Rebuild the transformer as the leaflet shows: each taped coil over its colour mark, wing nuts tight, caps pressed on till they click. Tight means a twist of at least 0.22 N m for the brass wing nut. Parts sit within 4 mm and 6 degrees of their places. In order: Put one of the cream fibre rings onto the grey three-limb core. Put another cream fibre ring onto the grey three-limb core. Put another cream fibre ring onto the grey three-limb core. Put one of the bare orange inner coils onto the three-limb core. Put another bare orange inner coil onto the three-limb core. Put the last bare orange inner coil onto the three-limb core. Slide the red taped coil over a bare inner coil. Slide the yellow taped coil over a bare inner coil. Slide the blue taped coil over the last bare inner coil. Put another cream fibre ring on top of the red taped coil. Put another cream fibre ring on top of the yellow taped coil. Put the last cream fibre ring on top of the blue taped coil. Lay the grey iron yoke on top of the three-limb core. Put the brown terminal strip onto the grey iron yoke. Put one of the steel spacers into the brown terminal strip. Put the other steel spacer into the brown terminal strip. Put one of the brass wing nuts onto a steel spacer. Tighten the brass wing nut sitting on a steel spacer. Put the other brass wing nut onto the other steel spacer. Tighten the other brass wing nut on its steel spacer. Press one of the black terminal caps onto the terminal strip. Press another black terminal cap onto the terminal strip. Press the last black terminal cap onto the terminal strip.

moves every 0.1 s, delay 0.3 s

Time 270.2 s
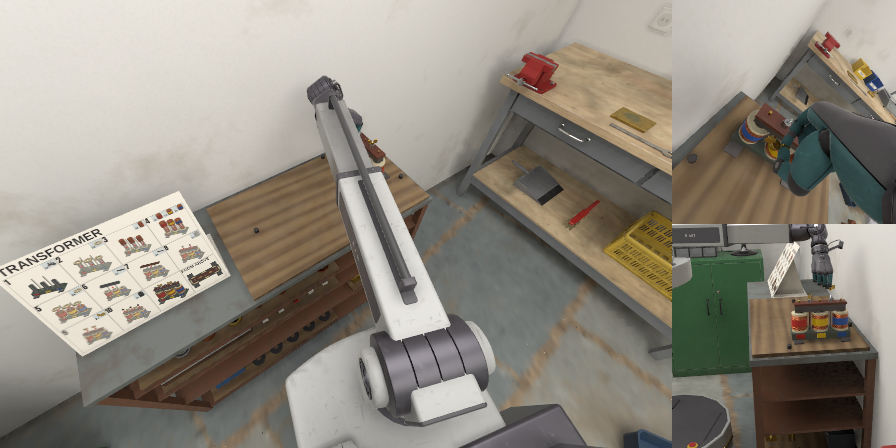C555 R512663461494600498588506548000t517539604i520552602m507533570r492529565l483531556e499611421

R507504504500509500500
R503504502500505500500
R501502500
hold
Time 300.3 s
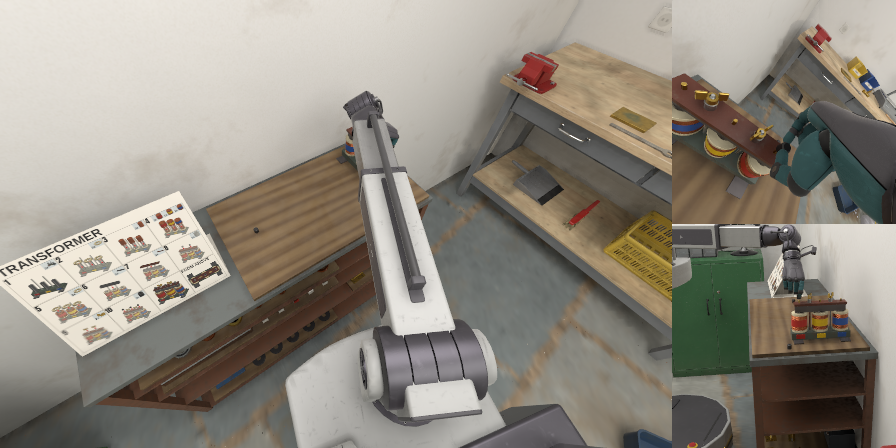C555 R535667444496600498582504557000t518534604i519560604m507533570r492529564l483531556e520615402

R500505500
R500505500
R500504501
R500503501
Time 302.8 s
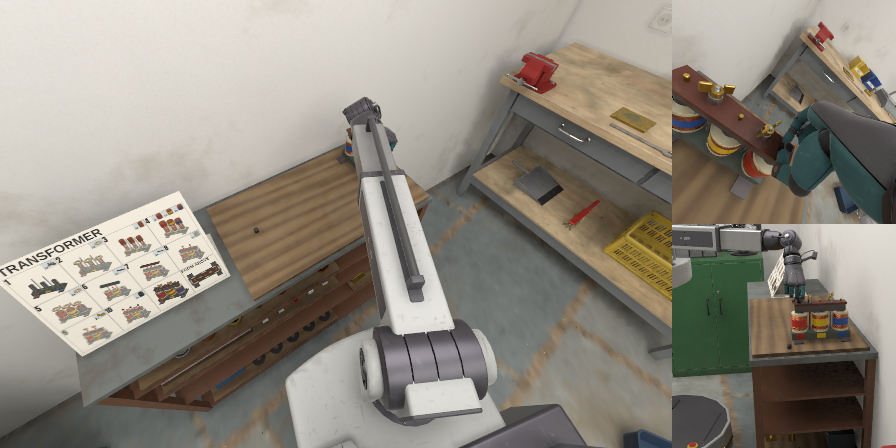C555 R535671445496600498582504557000t517536604i520559603m507533570r492529564l483531557e520619403

hold
R501500500
hold
R500500500
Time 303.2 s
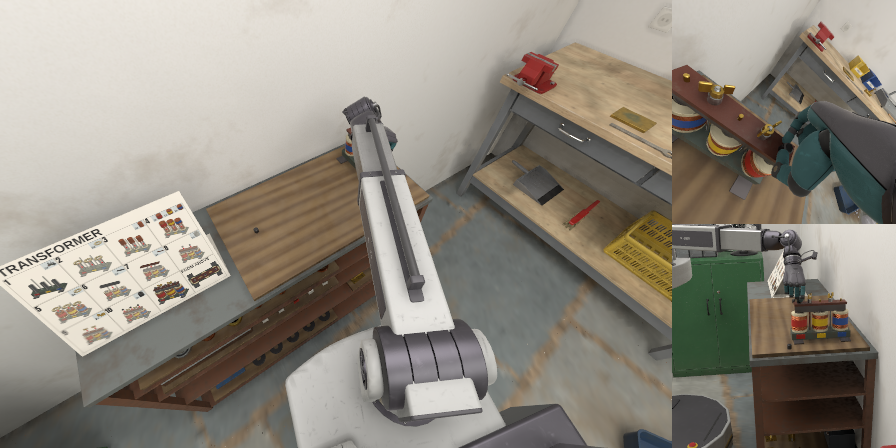C555 R535671445496600497582504557000t517536604i520559604m507533570r492529564l483531557e520619403

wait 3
Rt502513492
R501500500t501506496i501493496r500500499
R501499499t500499500i500501500r500500499l500500499
R502499499r499500500l499500500
Rt500499500r499500500l500500501
Rt500499500i500500499r500500501l500500501
Rt500498500i500501500r501500500
Rt499494499i499505500m500500502r500500501l501500501
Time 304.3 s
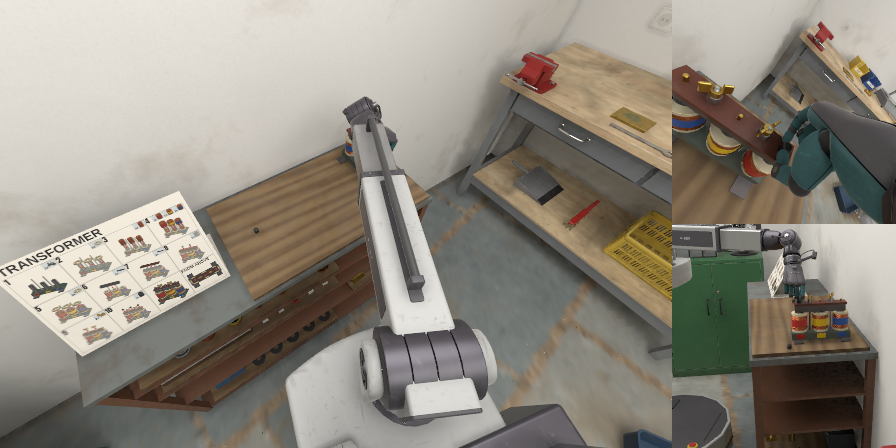C555 R535671444496600497582504557000t517534605i520561604m507533570r491529564l482531556e520618402

Rt499491500i498509501m500501508r500500503l501500507
Rt500493500m500501511r500499506l500500505
Rt501498500i499503501m500502511r499501509l500500507
Ri499500500m499503508l500500506
Rm499503506r499502506l500501508
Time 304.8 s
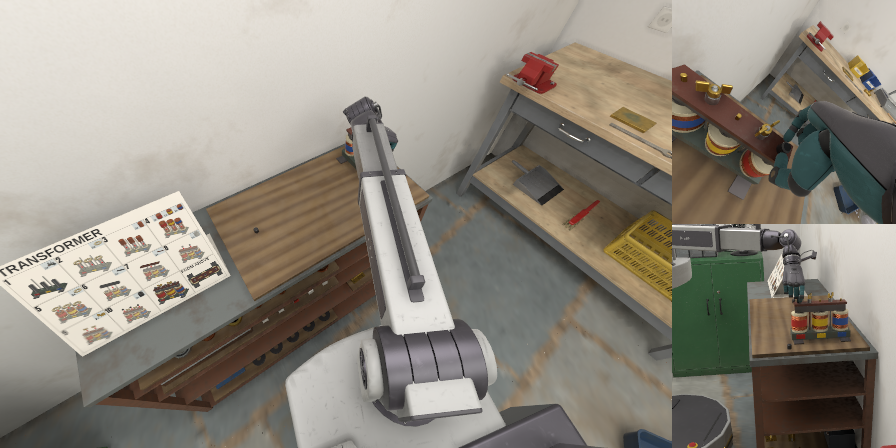C555 R535671444496600498582504557008t516527604i519568605m507533574r492529567l483531560e520618402

Rr500501503l500500505
R500499501r500501502l500501502
R500493501l500501502
R500485500m500500501
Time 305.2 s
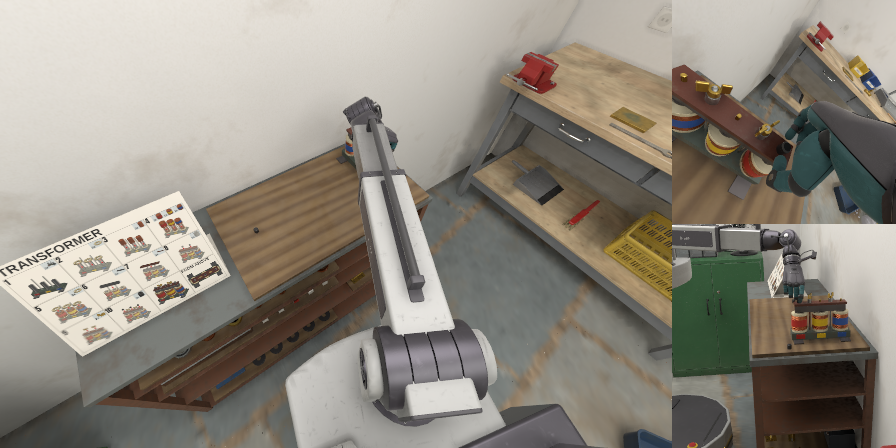C555 R535671444496600498582504557011t517526604i518569605m506536585r491530576l482531568e520618402

R503483501499496499500
R508488501496488496500
R519501502495482494500
R532517503495478493500
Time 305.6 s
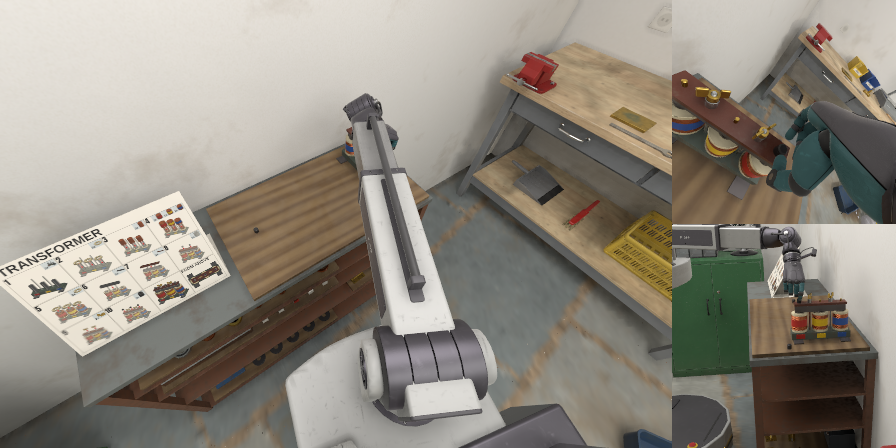C555 R535666444497600497582504557011t517527604i517569605m506536586r491531578l482532570e520614402

R539529504495478492500
R540537503496479492500
R536540503497481493500
R530541502498483493500
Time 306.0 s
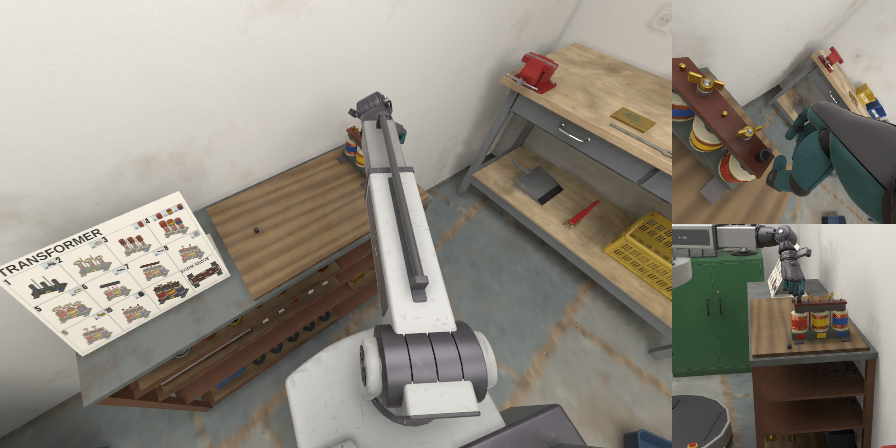C555 R546669445508599491562502578011t517527604i517569605m506536586r491531578l482532570e531619402

R522538501498485493500
R514533501499487494500
R508527501500490496500
R503520500500493498500
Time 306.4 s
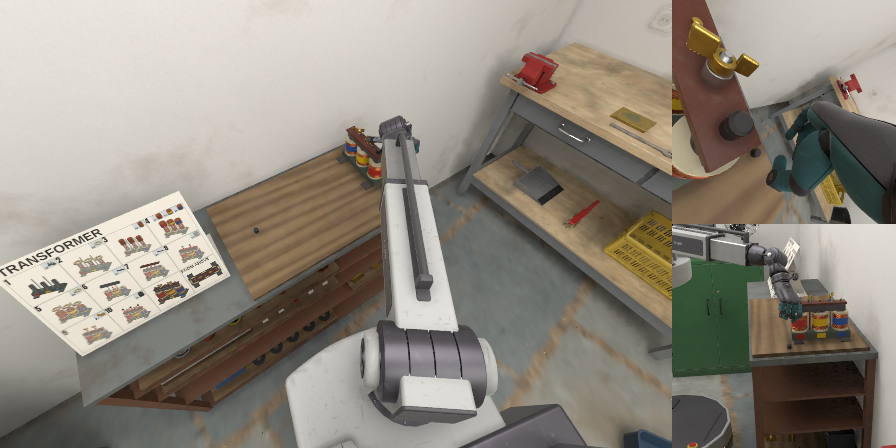C555 R561687446522597490538501592011t517527604i517569605m506536586r491531578l482532570e543635400

R500511500500496499500
R500504500
hold
hold
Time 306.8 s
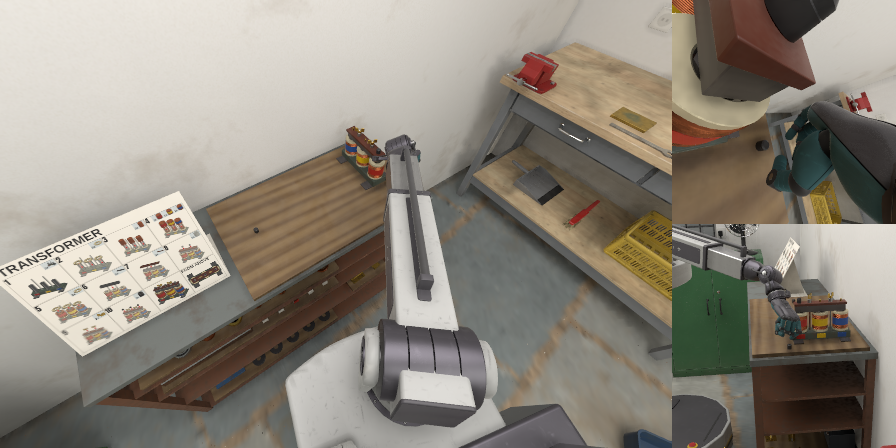C555 R565697447528596493525500597011t517527604i517569605m506536586r491531578l482532570e546643399

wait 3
R496506502
R493512504
R494514504
R497513502
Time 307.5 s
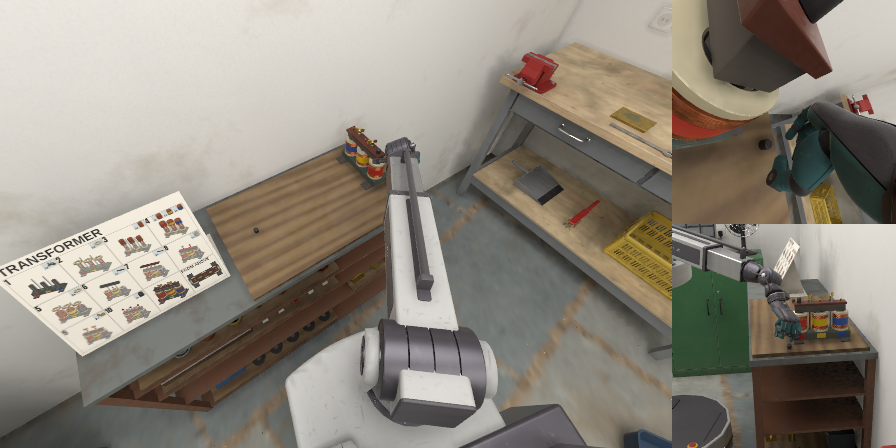C555 R564698447528596493525500597011t517527604i517569605m506536586r491531578l482532570e545644399

R499510501
R500506500
R500503500
hold
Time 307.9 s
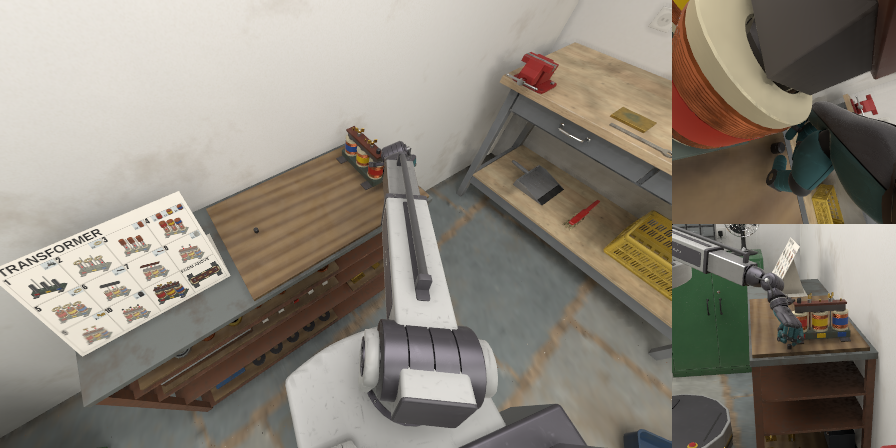C555 R562703448528596493525500597011t517527604i517569605m506536586r491531578l482532570e544648400

hold
Rt500502500i500499500
Rt500505500i500496500
hold
Ri501495500
Ri501495500
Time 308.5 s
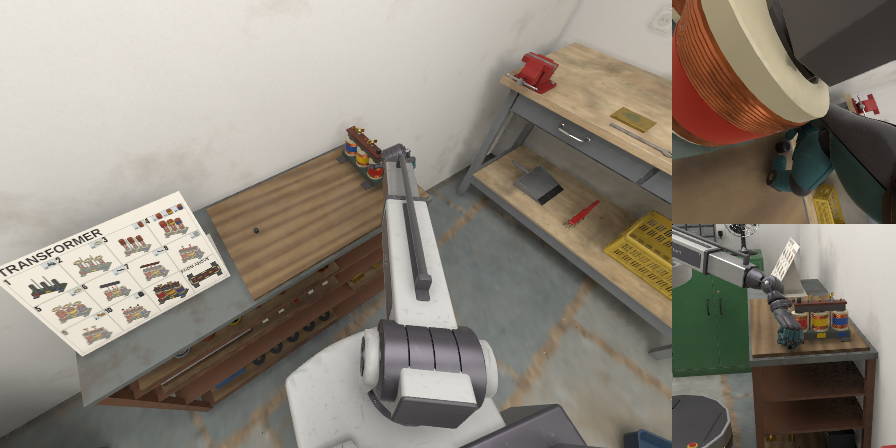C555 R562704448528596493525500597010t518527604i518569605m506536586r491531578l482532570e544649400

Rt500501500i501495499
Rt500502500i500495499
Rt500503500i500495499
Rt500499499i500499499
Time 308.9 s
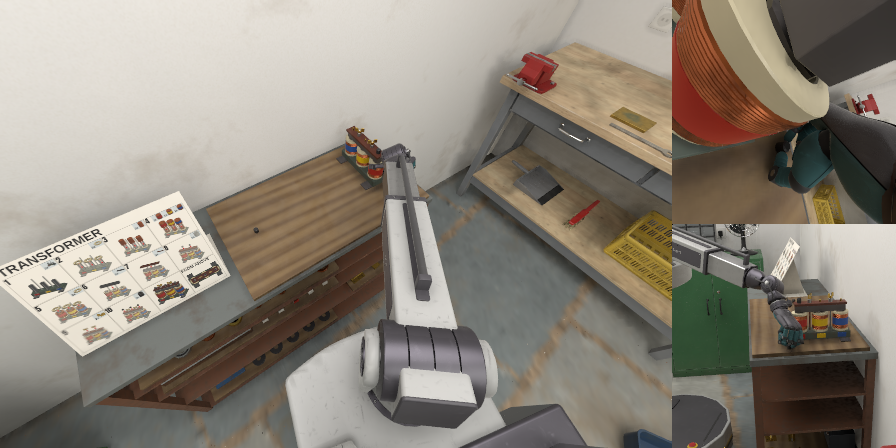C555 R562704448528596493525500597003t517532604i519563605m506536586r491531578l482532570e544649400

Rt501502498i501497498m500500499r500500498l501500500
Rt501505497i501495497m500498496r500499496l501499497
Rt501507497i501494497l502499496
Rm500498496r500499496
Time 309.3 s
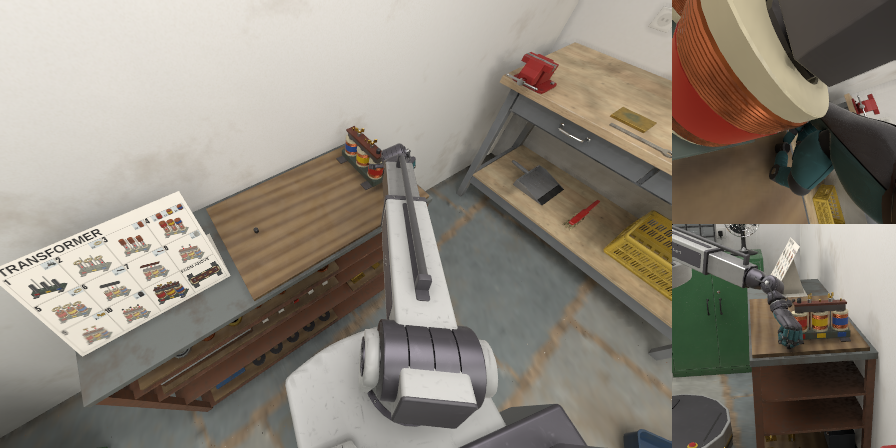C555 R562704448528596493525500597001t517532604i519560605m506536586r491531578l482532570e544649400

Rt500507497i501492496m501498496r500499496l502500496
Rm501498496r500499496l501499496
Rm500499496r500499496l501499496
Rm500499496r500499496l500499496
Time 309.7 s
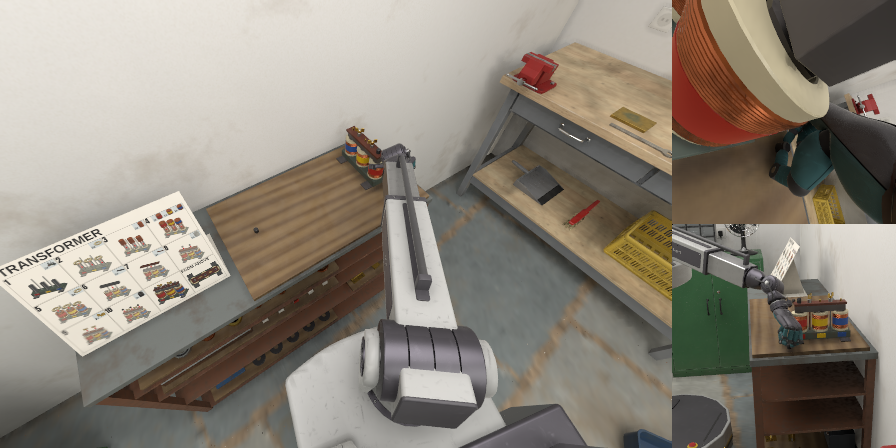C555 R562704448528596493525500597000t518534604i519560604m506534582r491530575l483531566e544649400

R499499501m500499496r500499496
R499491501m500499496r500499496l500500498
R500480500m500499496r500499496l501501498
R500467500499502500500
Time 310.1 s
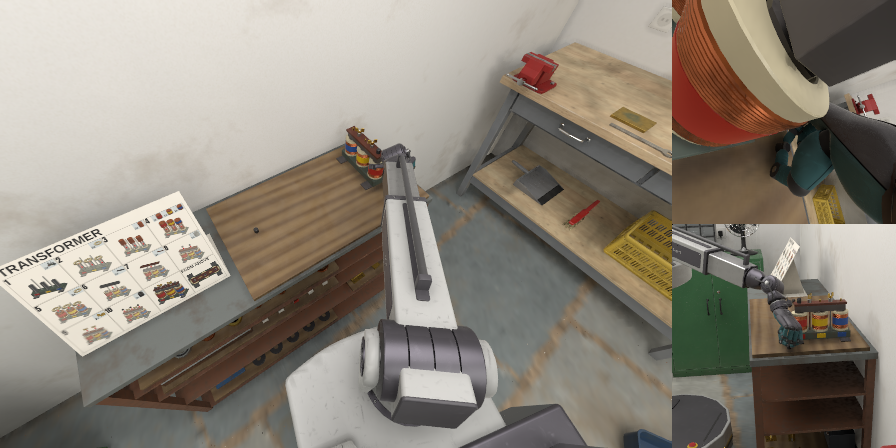C555 R562704448528596493525500597000t518535604i519560604m507532577r492529570l483530560e544649400

R498457501499504500500m500500497r500500496l500501499
R492449504500508500500
R486445506500512500500
R476447509499515500500m500501498r500501497
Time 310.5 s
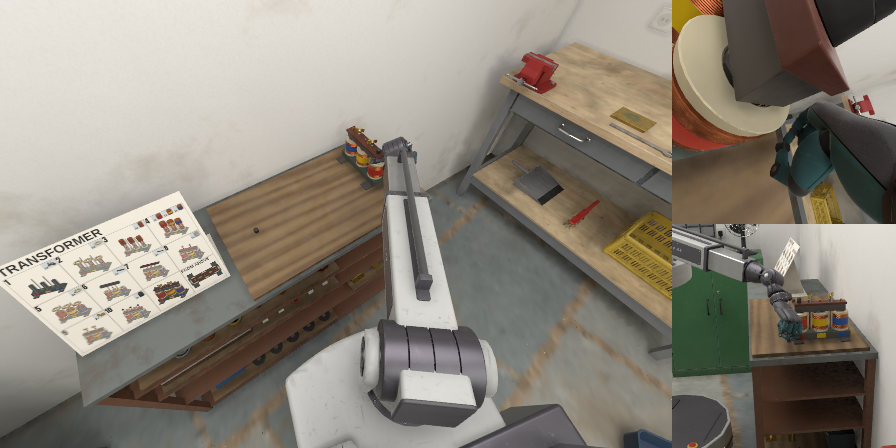C555 R562693448528596492526500596000t518535604i519560604m507531573r492528567l484531557e543637400

R466452513498517500500
R456462517498519500500
R450472519499520500500
R450485520499522501500
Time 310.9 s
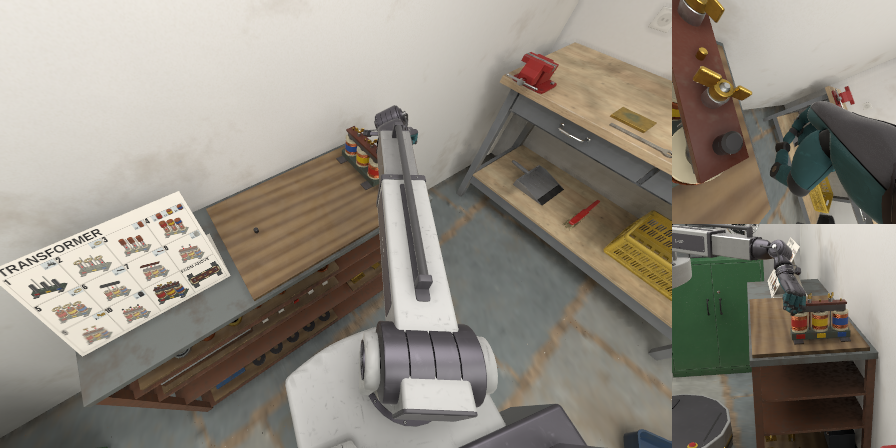C555 R554670450526596486544501590000t518535604i519560604m507532571r492529565l483531557e530617408

R454496518499522501500
R467505513499519501500
R482511508499516501500
R493514504499509501500
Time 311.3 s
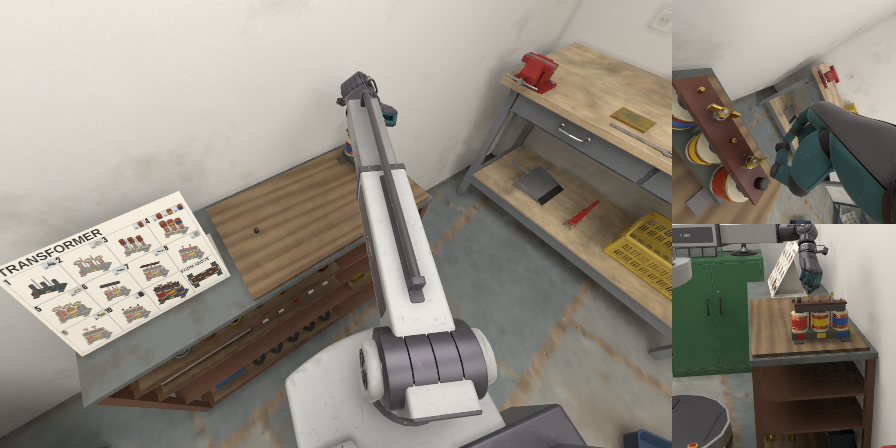C555 R533659457519596478570502571000t518535604i519560604m507533570r492529564l483531556e508610424

R499515501
R501509500
hold
hold
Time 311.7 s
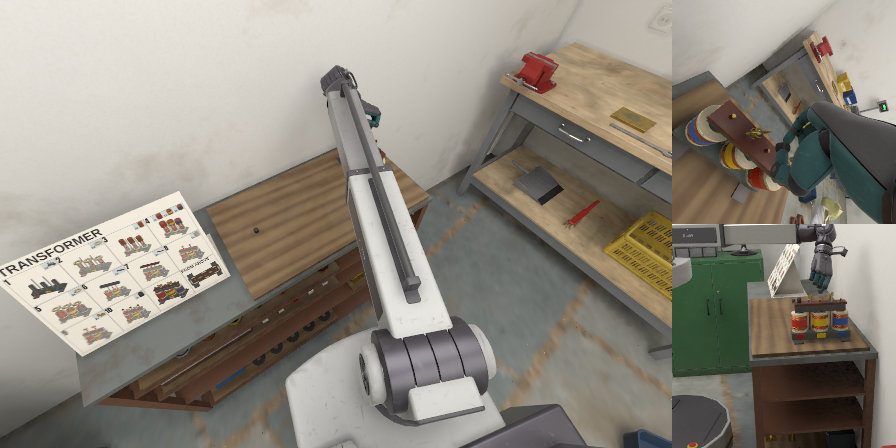C555 R525664460513596474583504556000t518535604i519560604m507533570r492529564l483531556e503615430

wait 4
R500501500
R500504500
R500505500
R501506500
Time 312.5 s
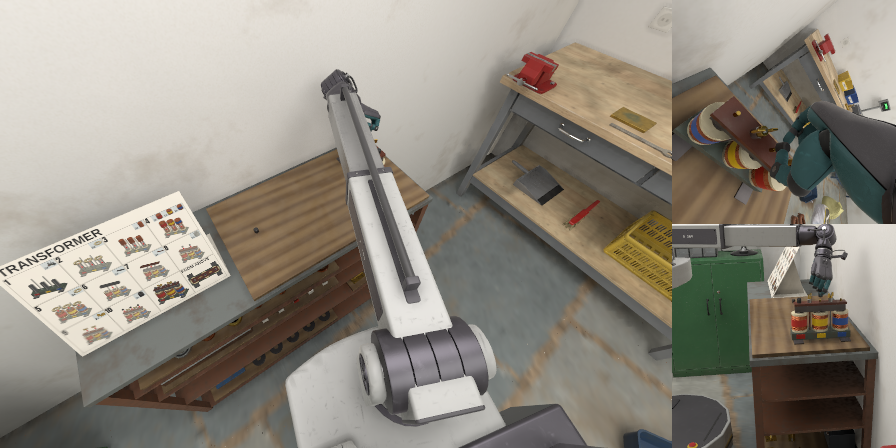C555 R525666459513596474582504557000t518535604i519560604m507533570r492529564l483531556e503615430

R501506500
R500505500
R500505500
R500506500
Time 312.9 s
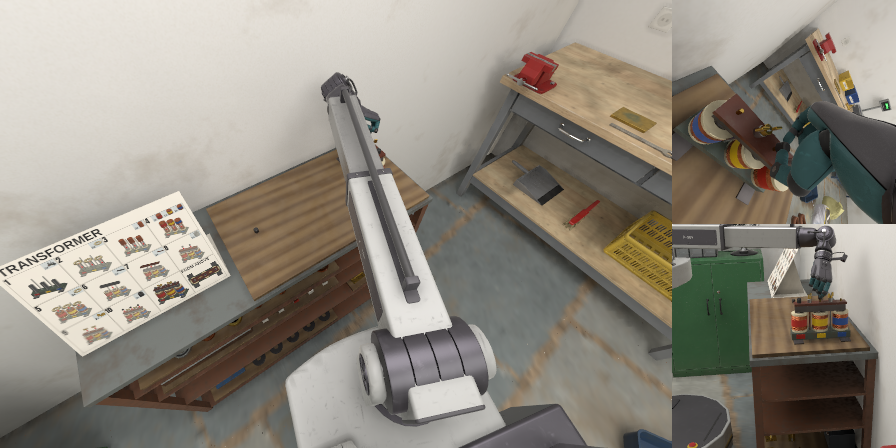C555 R525668459513596474582504557000t518535604i519560604m507533570r492529564l483531556e503617430

R500504500
hold
hold
R501502501t500509495i502488493m500500501
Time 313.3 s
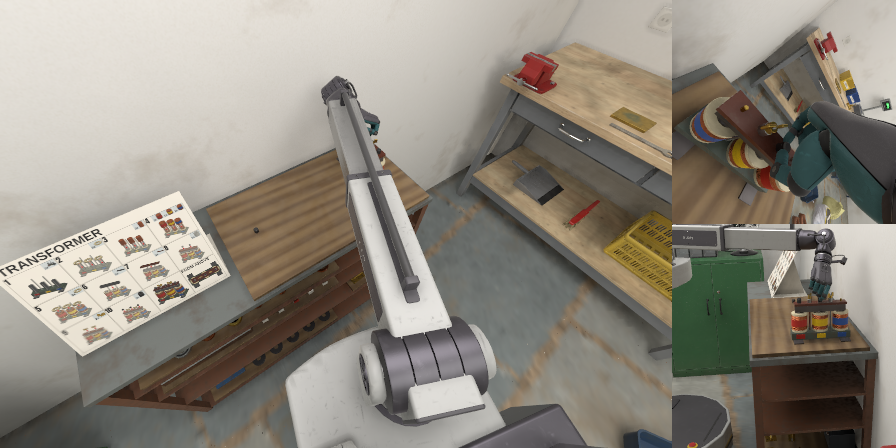C555 R525670459513596474582504557000t518535604i519560604m507533570r492529564l483531556e503619430

R501504501t500512493i503485491
R500506501
R500507500
R501509500t502513493m500500499
R501509500
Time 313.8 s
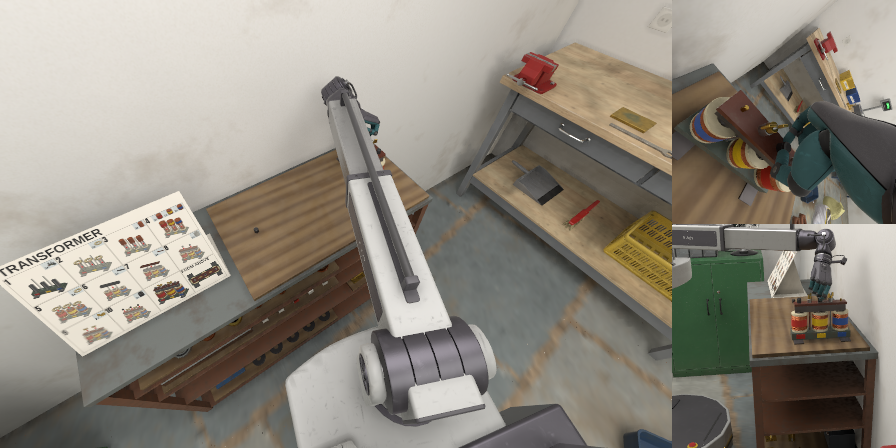C555 R525671459513596474582504557000t516535604i519559604m507532570r492529564l483531556e503620430

R501510501
R500501502500500500500
R501501501
hold
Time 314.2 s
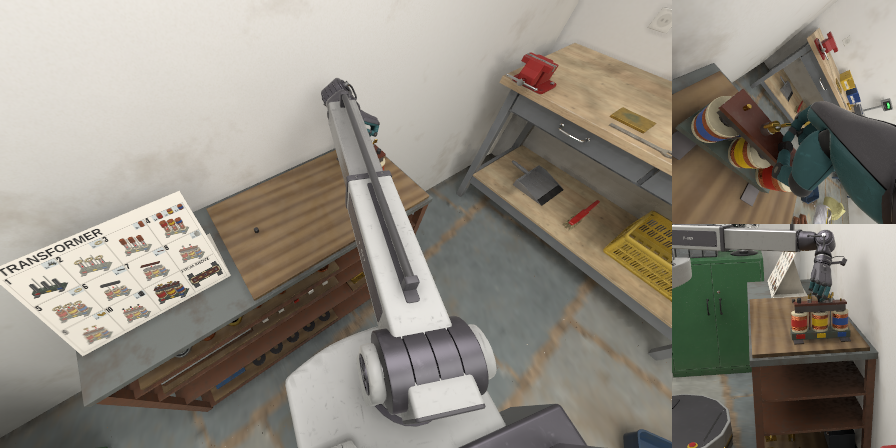C555 R525672460513596474582504557000t516536603i520559603m507532570r492529564l483531556e503621430

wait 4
R502501500499500500500
R502500500
hold
hold
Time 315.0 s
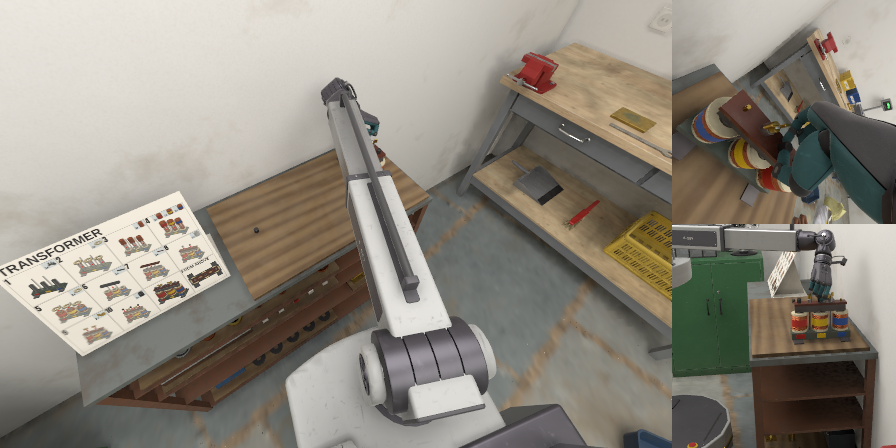C555 R525671459513596474582504557000t516536604i520559604m507532570r492529564l483531556e503620430

Rt502507497i501493496r500500499
R501500500t500500499i500500499r500500499l500500499
R501499500t500499500i500501500r499500500l499500500
R501497501r499500500l500500501
R501489501t500499500i499500500r500500501l500500501
R500481499500499500500t500499500i500501500r501500500l501500500
R491483492500490500500t500495501i500505501m500500501l501500501
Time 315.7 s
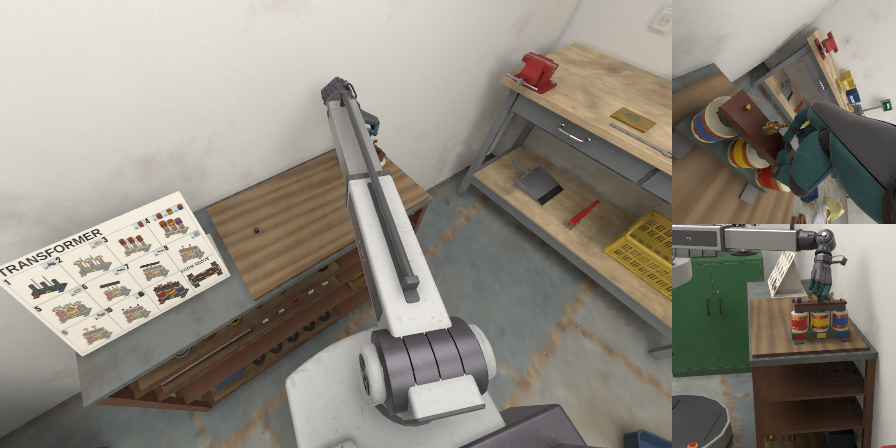C555 R525671459513596474582504557000t516534604i520561604m507532570r492529564l482531556e503619430

R479492484500481499500t500492500i499508501m500501508r500501505l500500506
R466501473501479499500t500494500m500502509r499501506l500500509
R456507465501480500500t501497499i498503500m500502509l500501510
R452511462500481500500m499503508r500501503l500501505
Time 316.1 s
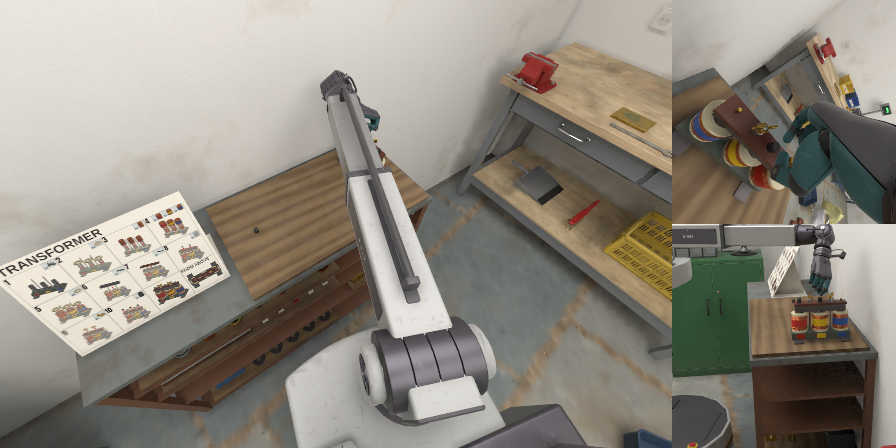C555 R522664457516595475576504565002t516531605i520564605m507532570r492529565l483531557e500614422

R452514462500484500500m499502507r500501503l500502504
R452515462500486500500r500501503l500501502
R452516462500486500500m500501504r499501503l500501502
R453517463500487501500r499501503l500500502
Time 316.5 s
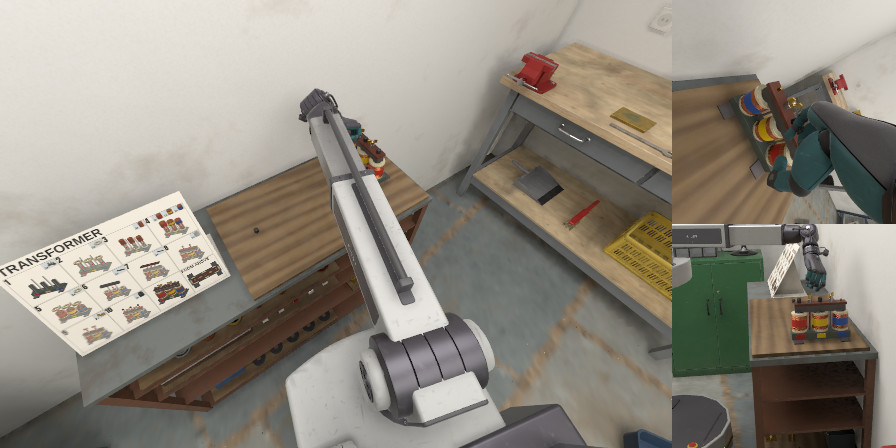C555 R501669439525595483550502586010t517526604i517569605m506535583r492531573l482532566e487618399

R454517463499488501500r500500502
R453517463499487500500r500500502
R453518463500487500500l501500502
R454519464500487501500
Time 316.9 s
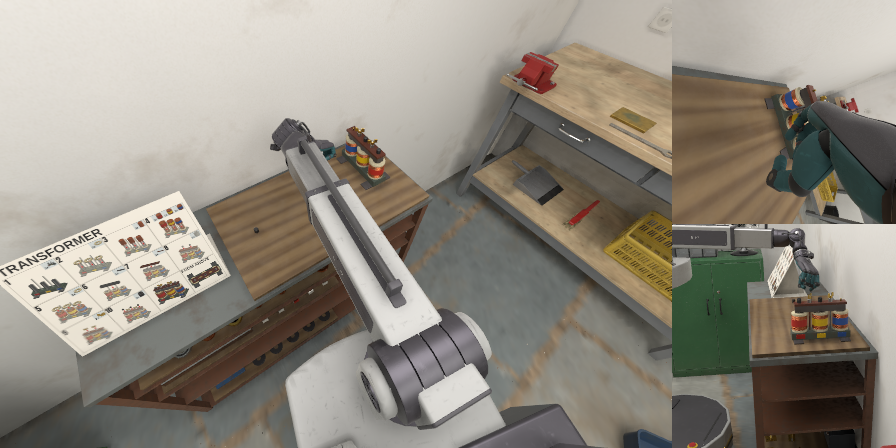C555 R483675424528595489534501594011t517526604i517569605m506536586r491532576l481532568e474624379

R454520464499487501500
R454520463499486501500
R454520464500485501500
R457521466500484501500
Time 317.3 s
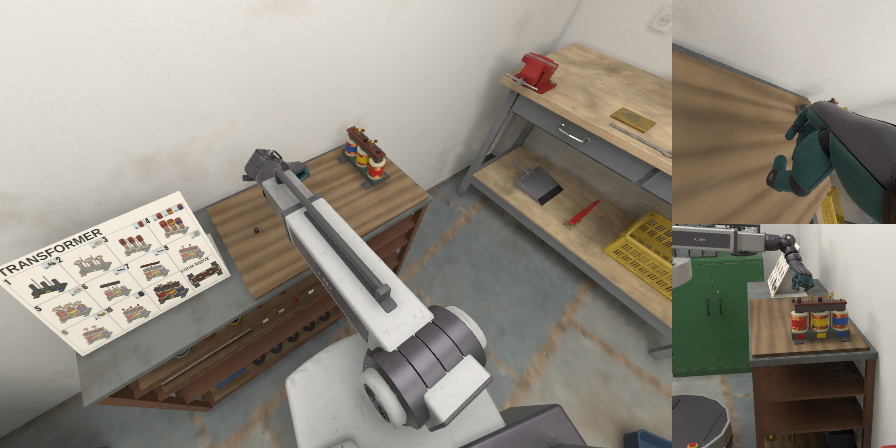C555 R463683407530595495514501599011t517526604i517569605m506536587r491531578l482532570e461631360

R461521469499483501500
R469518475499483501500
R478515483500485501500
R488510491500488501500
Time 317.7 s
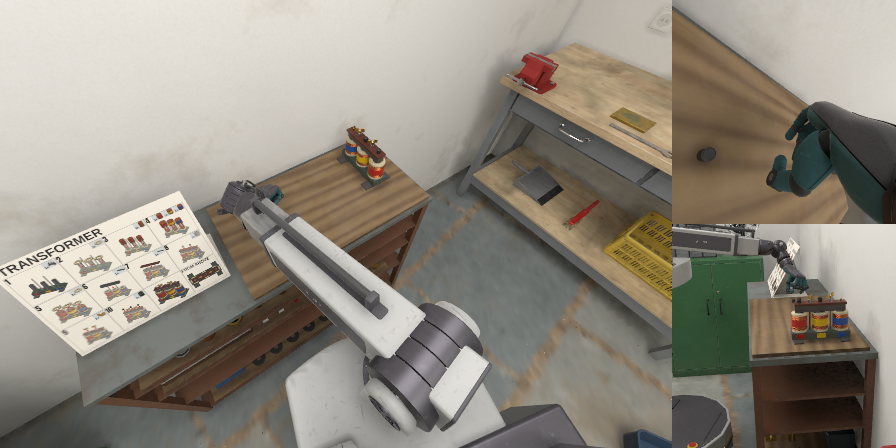C555 R443692390531595503490500599011t517526604i517569605m506536587r491532578l482532570e452638344

R495506497499491501500
R499503500
R500501501500499501500
hold
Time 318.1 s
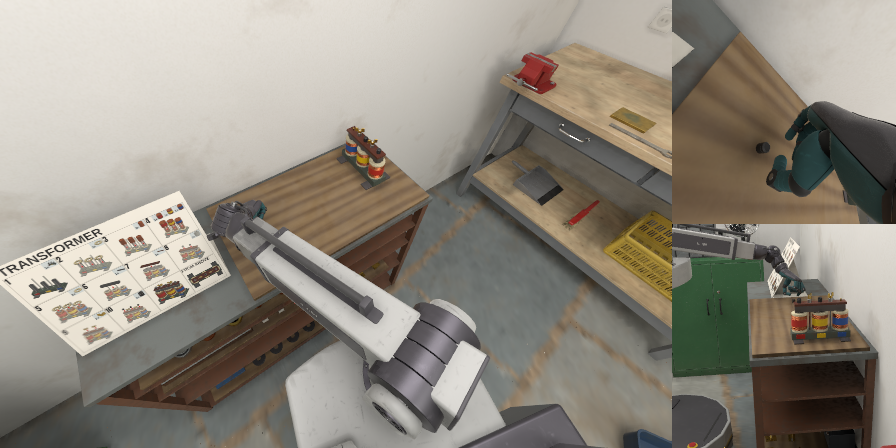C555 R435697383529595510469500595011t517526604i517569605m506536587r491532578l482532570e452642339

hold
hold
hold
hold
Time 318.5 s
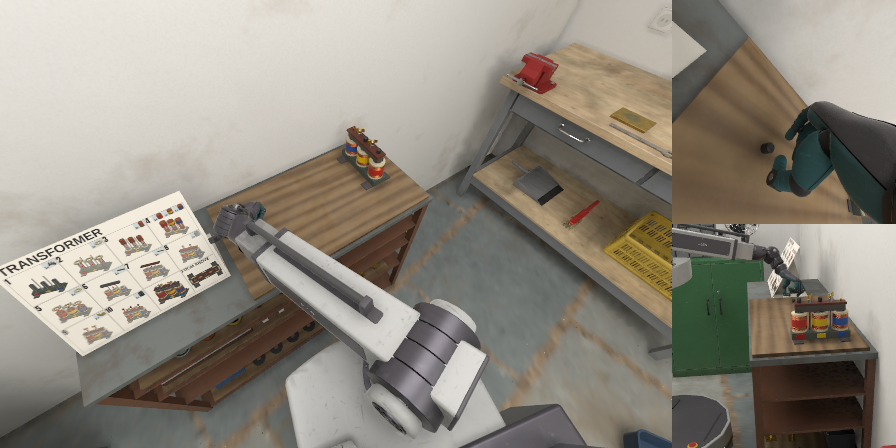C555 R434698383528595510467500594011t517526604i517569605m506536587r491532578l482532570e452642339

hold
R499509500
R497517499
R498516500
R500511501
R501506501
hold
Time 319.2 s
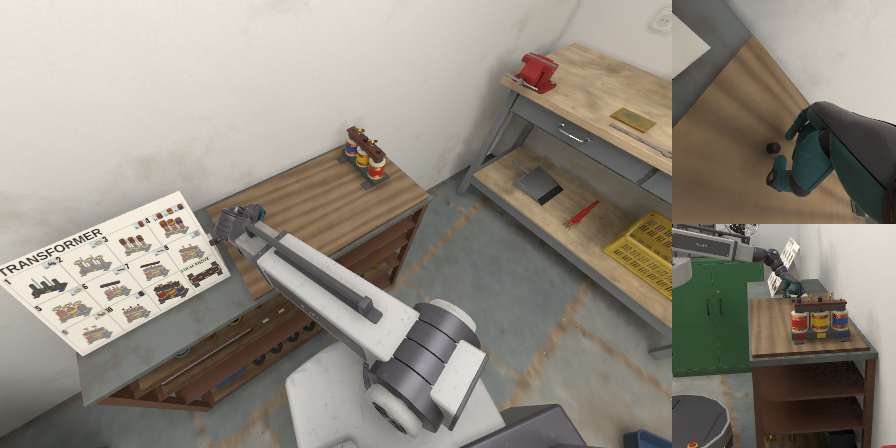C555 R433703383528595510467500594011t517526604i517569605m506536587r491532578l482532570e451647339

hold
hold
Rt500504500i500497500
Rt500505500i500495499
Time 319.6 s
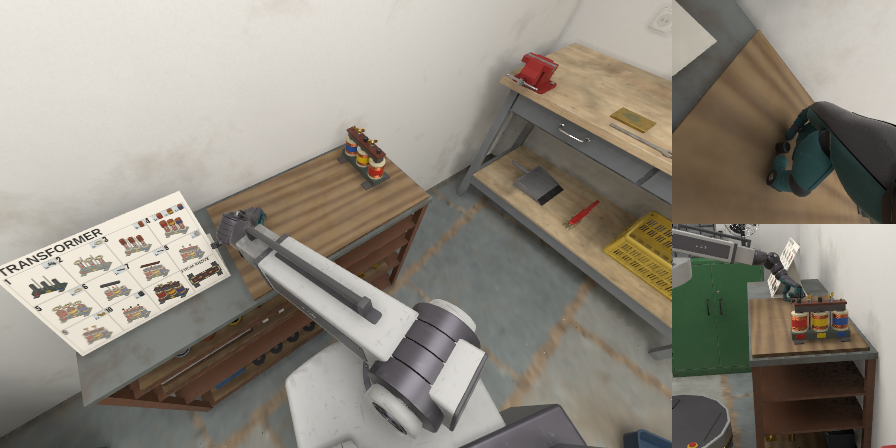C555 R434705383528595510467500594011t517526604i517569605m506536587r491532578l482532570e451648339

Ri501495499
Ri501495499
Rt500502500i501496500
Ri500496500
Rt500502500i500496499
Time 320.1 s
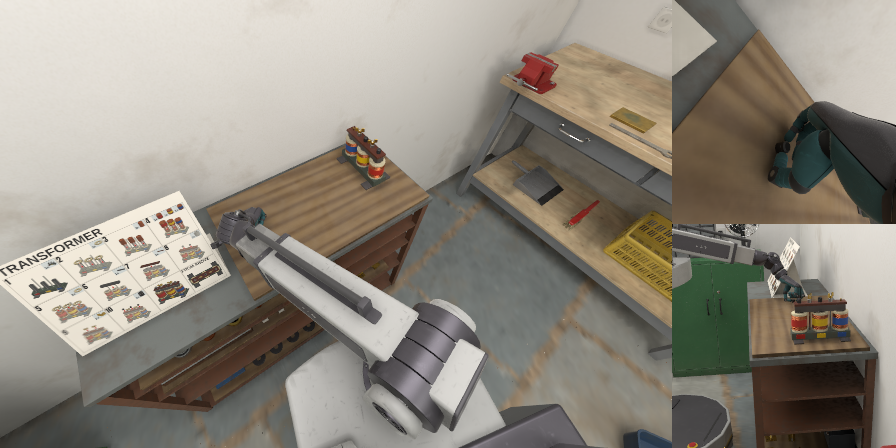C555 R434705383528595510467500594004t517531604i518564604m506536587r491532578l482532570e451648339

Rt500499499i500499499
Rt501502498i501497498m500499498r500499498l501500499
Rt501505497i501495497m500498496r500499496l501499496
Rt501507498i501494497m500498496l502499496
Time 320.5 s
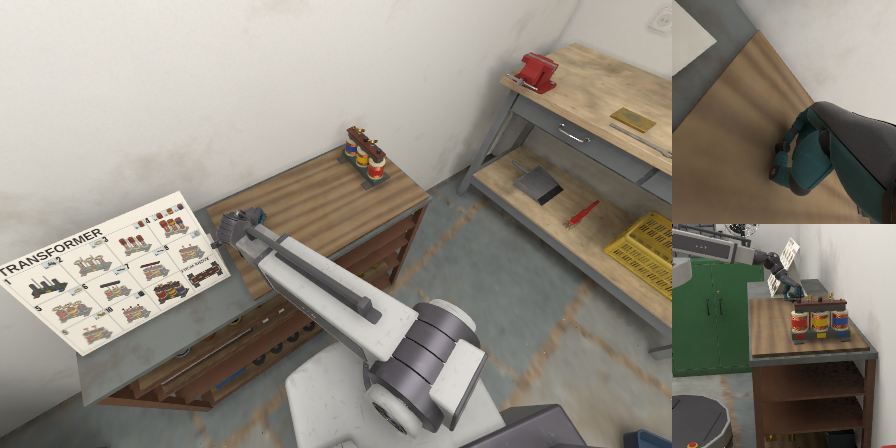C555 R434705383528595510467500594001t517532604i519561604m506536587r491532578l482532570e451648339

Rt500506498i501493497m500498496r500499496l502499496
Rt500507497i501492496m500498496r500499496l502500496
Rm500498496r500499496l501499496
Rm500499496r500499496l501499496
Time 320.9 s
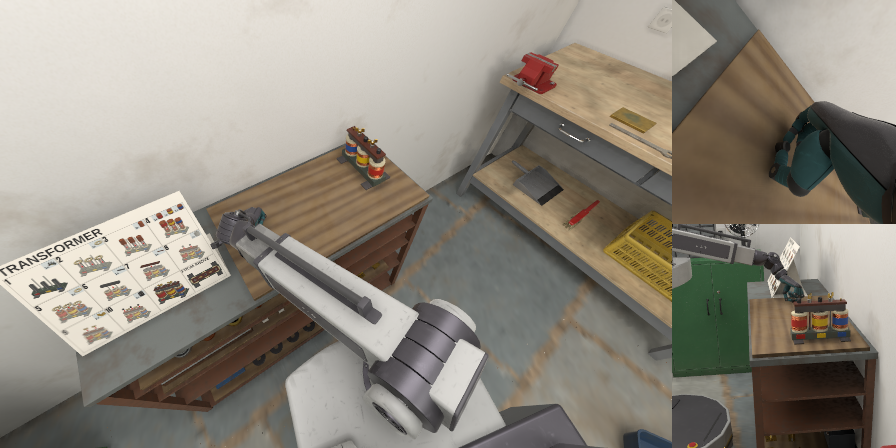C555 R434705383528595510467500594000t518534604i519560604m506534583r491531575l483531566e451648339

R501496501m500499496r500499496l500499496
R501488501500501500500m500499496r500499496
R506482507499506500500m500499496r500499496
R514479517499512500500m500499496r500499496l500501499
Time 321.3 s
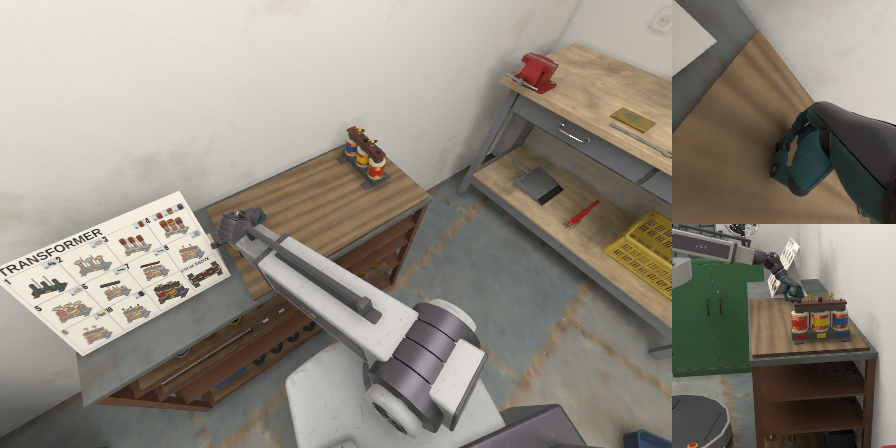C555 R434704383528595510467500594000t518534604i519560604m507533578r492529571l484530560e451647339

R524479528499515500500
R532478536500514500500m500500497r500500496l500501499
R536478541500513499500
R538479542500512499500
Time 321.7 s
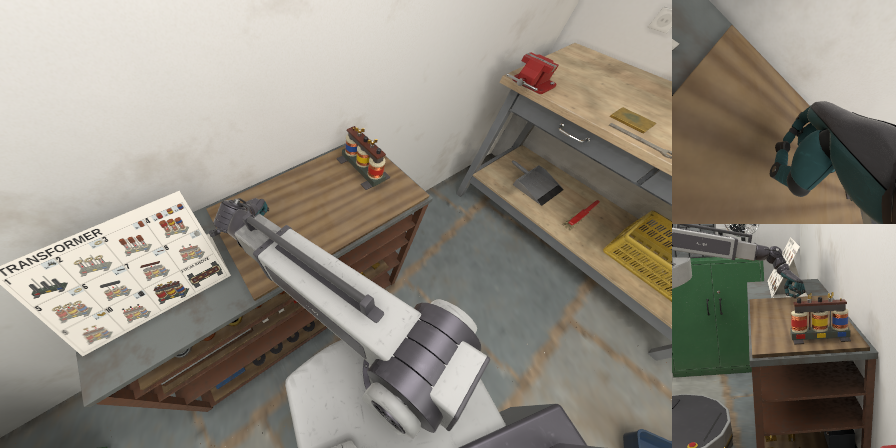C555 R440695390529596504482501598000t518534604i519560604m507531573r492528567l483530558e452640345

R538480542500510500500m500501498r500501497
R539481543500510500500
R539481543500510499500
R539482543500509499500
